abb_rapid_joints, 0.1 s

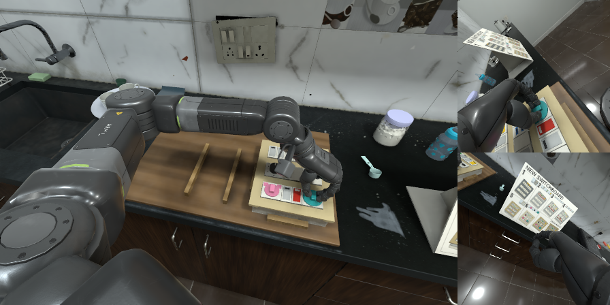R joints 94 108 -74 119 101 -69 -4, 321 -459 221, 0 0 -100, 96 27 0, 0, tips 33 78 95, 28 110 121, 5 40 64, -10 38 59, -22 38 55. L joints 75 47 -79 111 82 -55 -5, 431 78 82, 1 -2 -100, -39 92 -3, 9, tips 15 -34 124, 24 -58 126, 7 -58 126, -10 -43 56, -22 -42 51. Torso joints 307. Base. Head 38 44. Camera 70 49 540, 54 44 -72, 61 -79 -2
T_ROB_R: MoveAbsJ [93.7,107.9,-73.7,118.7,100.8,-69.0,-3.6], vmax, fine, tool0;
T_ROB_R: g_MoveTo 0.0;
T_ROB_R: Set_thumb [32.7,78.2,94.9];
T_ROB_R: Set_index [28.3,110.2,120.9];
T_ROB_R: Set_middle [5.3,39.9,63.9];
T_ROB_R: Set_ring [-9.6,37.6,58.8];
T_ROB_R: Set_little [-22.3,37.6,54.9];
T_ROB_L: MoveAbsJ [75.0,46.6,-78.8,111.4,81.8,-54.6,-4.6], vmax, fine, tool0;
T_ROB_L: g_MoveTo 9.4;
T_ROB_L: Set_thumb [15.4,-33.6,124.3];
T_ROB_L: Set_index [23.9,-58.0,125.9];
T_ROB_L: Set_middle [7.1,-57.8,125.5];
T_ROB_L: Set_ring [-9.8,-43.2,56.0];
T_ROB_L: Set_little [-21.9,-42.0,50.7];
Set_torso [306.8];
Set_base [0.0,0.0,0.0];
Set_head [37.9,44.4];

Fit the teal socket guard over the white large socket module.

T_ROB_R: Set_thumb [32.7,78.1,95.0];
T_ROB_R: Set_middle [5.3,40.0,64.6];
T_ROB_R: Set_ring [-9.6,37.7,58.7];
T_ROB_R: Set_little [-22.2,37.6,54.8];
T_ROB_L: MoveAbsJ [75.1,46.6,-78.7,111.4,82.1,-54.7,-5.1], vmax, fine, tool0;
T_ROB_L: g_MoveTo 11.6;
T_ROB_L: Set_thumb [15.4,-32.2,124.3];
T_ROB_L: Set_index [23.9,-60.0,125.9];
T_ROB_L: Set_middle [7.1,-59.8,125.5];
T_ROB_L: Set_ring [-10.0,-42.6,55.7];
T_ROB_L: Set_little [-21.5,-42.0,50.6];
Set_base [-0.1,0.2,0.0];
